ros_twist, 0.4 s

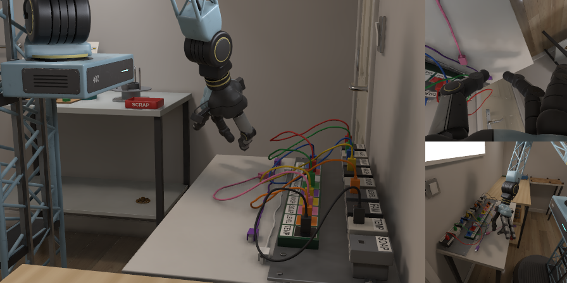R 491 74 91, 17 49 -86, -76 62 20, 29, tips 0 -27 176, 30 122 160, 0 25 178, -30 124 157. Base. Camera 673 -1274 394, -17 96 -22, 98 18 0

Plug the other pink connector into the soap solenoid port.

twist: {linear: {x: 0.037, y: -0.030, z: 0.013}, angular: {x: -0.14, y: -0.09, z: 0.00}}
gripper: {position: 0.029}
thumb: {thumb_x: 0.000, thumb_y: 0.000, thumb_z: 0.000}
index: {index_x: 0.000, index_y: 0.000, index_z: 0.000}
middle: {middle_x: 0.000, middle_y: 0.000, middle_z: 0.000}
ring: {ring_x: 0.000, ring_y: 0.000, ring_z: 0.000}
cmd_vel: {linear: {x: 0.000, y: 0.000}, angular: {z: 0.000}}
